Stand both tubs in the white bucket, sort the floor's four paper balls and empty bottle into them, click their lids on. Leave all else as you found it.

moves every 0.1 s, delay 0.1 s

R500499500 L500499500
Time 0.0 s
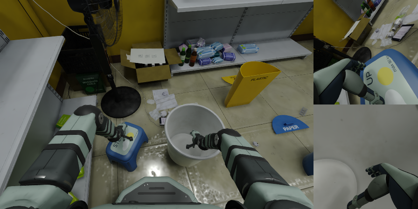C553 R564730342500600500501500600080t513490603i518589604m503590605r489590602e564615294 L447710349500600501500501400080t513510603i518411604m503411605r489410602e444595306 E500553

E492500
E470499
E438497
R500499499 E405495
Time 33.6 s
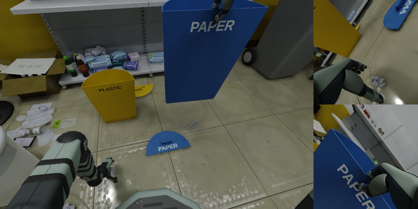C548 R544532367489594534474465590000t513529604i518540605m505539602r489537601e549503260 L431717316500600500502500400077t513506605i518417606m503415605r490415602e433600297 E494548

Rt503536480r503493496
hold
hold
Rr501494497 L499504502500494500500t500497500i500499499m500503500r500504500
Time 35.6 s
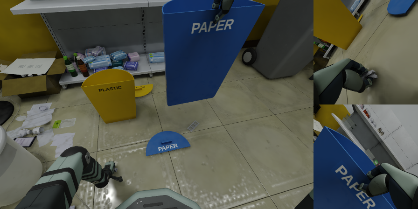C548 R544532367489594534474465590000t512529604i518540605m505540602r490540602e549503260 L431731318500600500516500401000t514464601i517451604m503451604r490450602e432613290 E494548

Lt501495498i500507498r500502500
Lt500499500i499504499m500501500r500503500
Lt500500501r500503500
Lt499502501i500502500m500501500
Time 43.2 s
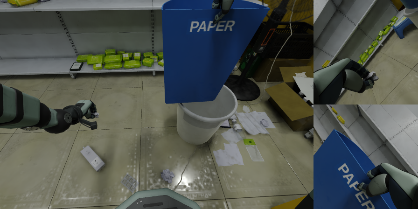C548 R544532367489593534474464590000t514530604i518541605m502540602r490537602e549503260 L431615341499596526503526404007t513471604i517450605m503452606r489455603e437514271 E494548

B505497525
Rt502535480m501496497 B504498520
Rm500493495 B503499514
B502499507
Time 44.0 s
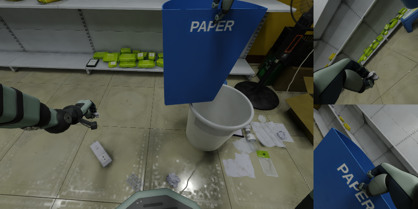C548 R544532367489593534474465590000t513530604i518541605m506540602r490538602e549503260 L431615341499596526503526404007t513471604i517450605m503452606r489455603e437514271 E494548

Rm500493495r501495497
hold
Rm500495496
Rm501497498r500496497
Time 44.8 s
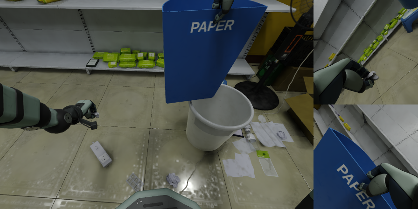C548 R544532367489594534474465590000t513530604i518541605m503541602r490539602e549503260 L431615341499596526503526404007t513471604i517450605m503452606r489455603e437514271 E494548

hold
hold
Rr500495497
R506498501501502500500
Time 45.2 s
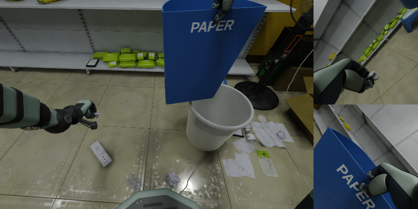C548 R544532367489594534474465590000t513530604i518541605m502540602r491539602e549503260 L431615341499596526503526404007t513471604i517450605m503452606r489455603e437514271 E494548

R519498506501507500500
R533497512501512501500
R544496516501517501500m502495497r502493496
R549497518501519501500
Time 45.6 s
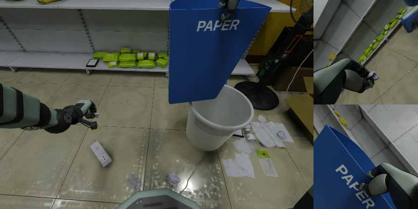C548 R552532370492594534483465592000t512530604i518541605m502541602r489540602e551503262 L431615341499596526503526404007t513471604i517450605m503452606r489455603e437514271 E494548

R550497518501519501500
R548497518501518500500t503534481m501493496r501494496
R544497517501517500500
R540497515501516500500
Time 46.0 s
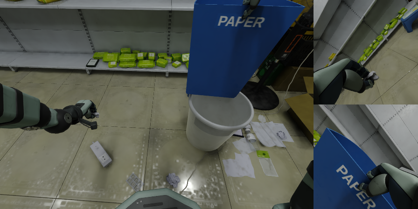C548 R573532378500594534509466594000t512530604i518541605m503541602r490539602e554506270 L431615341499596526503526404007t513471604i517450605m503452606r489455603e436514271 E494548

R535497513501513500500
R530496511501511500500
R525496509501510500500
R517497506502507500500
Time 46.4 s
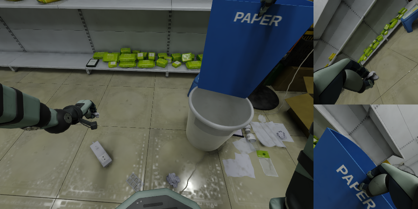C548 R589532384506594532528467590000t512530604i518541605m503540602r490539601e559511279 L431615341499596526503526404007t513471604i517450605m503452606r489455603e436514271 E494548

R508497502
R501497499501501499500i497481490m501494496r501496498
R499496498
hold
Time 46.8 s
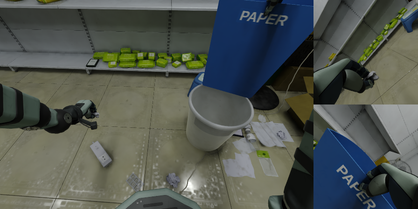C548 R594533386508594532534467588000t512530604i518541605m502540602r490539601e560514281 L431615341499596526503526404007t513471604i517450605m503452606r489455603e436514271 E494548

hold
hold
hold
hold
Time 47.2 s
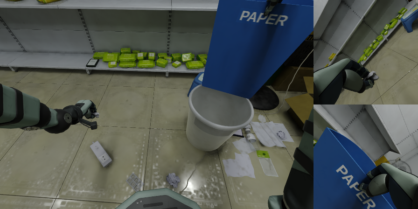C548 R594533386508595531534468588000t512530604i518541605m502540602r490540602e560514281 L431615341499596526503526404007t513471604i517450605m503452606r489455603e436514271 E494548

hold
hold
hold
hold
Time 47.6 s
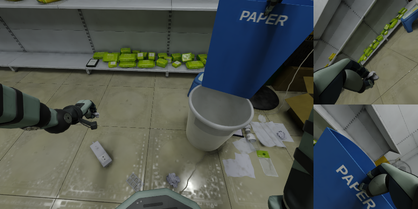C548 R594533386508595531534468588000t512530604i518541605m502540602r490540602e560514281 L431615341499596526503526404007t513471604i517450605m503452606r489455603e436514271 E494548

hold
hold
hold
hold
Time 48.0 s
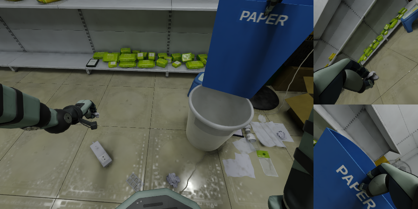C548 R594533386509595532534468588000t512530604i518541605m502540602r490540602e560514281 L431615341499596526503526404007t513471604i517450605m503452606r489455603e436514271 E494548

hold
hold
hold
R499513500
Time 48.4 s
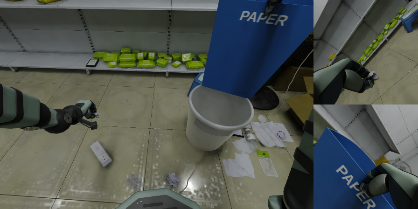C548 R594533386508595532534468588000t512530604i518541605m502540602r490540602e560514281 L431615341499596526503526404007t513471604i517450605m503452606r489455603e436514271 E494548

R498530501501499500500
R498544500
R499548498501500500500
R499551497
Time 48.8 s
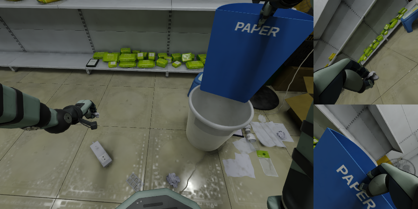C548 R594545387508595531533468589000t512530604i518541605m502540602r490540602e558513281 L431615341499596526503526404007t513471604i517450605m503452606r489455603e436514271 E494548

R499552497
R498552498
R498552498e495512516
R499551497e496514517
